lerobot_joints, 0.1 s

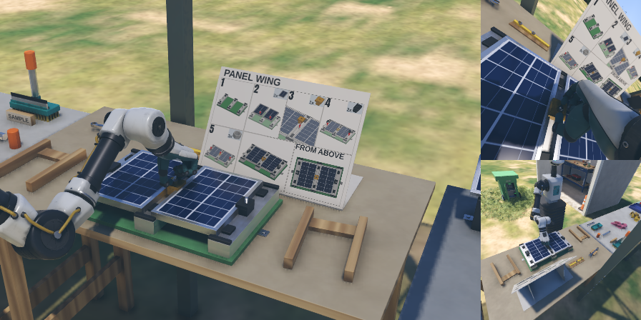R joints 27 27 96 20 -85 10, 550 -401 72, -2 -1 -100, 99 -17 -2, 9, tips 17 30 107, 18 64 107, 7 43 73, -10 40 62, -21 39 58. Torso joints 340. Base. Camera -528 -1087 811, 80 38 -47, 44 -90 2
{"j1.pos": 27.2, "j2.pos": 26.9, "j3.pos": 95.6, "j4.pos": 20.1, "j5.pos": -84.6, "j6.pos": 10.3, "grip.pos": 9, "thumb_x.pos": 17.5, "thumb_y.pos": 30.2, "thumb_z.pos": 106.7, "index_x.pos": 17.6, "index_y.pos": 64.3, "index_z.pos": 107.5, "middle_x.pos": 6.6, "middle_y.pos": 43.1, "middle_z.pos": 72.9, "ring_x.pos": -9.9, "ring_y.pos": 39.6, "ring_z.pos": 62.2, "little_x.pos": -21.3, "little_y.pos": 38.9, "little_z.pos": 58.1, "t1.pos": 340.3, "forward.pos": 0.0, "left.pos": 0.0, "turn_left.pos": 0.0}

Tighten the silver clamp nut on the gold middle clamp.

{"j1.pos": 29.8, "j2.pos": 34.8, "j3.pos": 90.3, "j4.pos": 46.5, "j5.pos": -82.9, "j6.pos": -17.6, "grip.pos": 9, "thumb_x.pos": 17.4, "thumb_y.pos": 30.2, "thumb_z.pos": 106.7, "index_x.pos": 17.5, "index_y.pos": 64.2, "index_z.pos": 107.4, "middle_x.pos": 6.6, "middle_y.pos": 43.9, "middle_z.pos": 74.3, "ring_x.pos": -9.9, "ring_y.pos": 39.7, "ring_z.pos": 63.4, "little_x.pos": -21.0, "little_y.pos": 39.3, "little_z.pos": 59.1, "t1.pos": 340.3, "forward.pos": -0.1, "left.pos": 0.1, "turn_left.pos": 0.0}
